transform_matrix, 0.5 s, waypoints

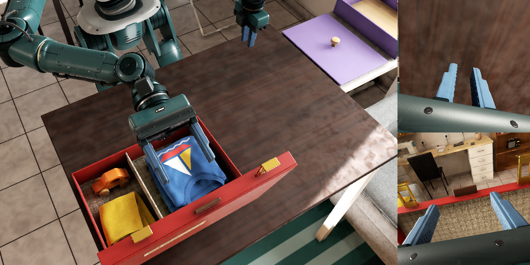R 770 -232 365, 96 -6 -26, -6 -100 1, 79. L 367 247 139, 0 0 -100, 100 -2 0, 22. Base. Camera 1062 -400 924, -49 33 -81, 55 83 0
right matrix: 0.257 -0.062 0.964 0.770 -0.009 -0.998 -0.062 -0.232 0.966 0.008 -0.257 0.365; gripper: 0.079
left matrix: 0.025 1.000 0.001 0.367 1.000 -0.025 0.004 0.247 0.004 0.001 -1.000 0.139; gripper: 0.022
base: 0.000 0.000 0.000

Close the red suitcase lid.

right matrix: 0.242 -0.061 0.969 0.823 -0.005 -0.998 -0.061 -0.234 0.970 0.010 -0.241 0.355; gripper: 0.075
left matrix: 0.025 1.000 0.001 0.366 1.000 -0.025 0.004 0.247 0.004 0.001 -1.000 0.139
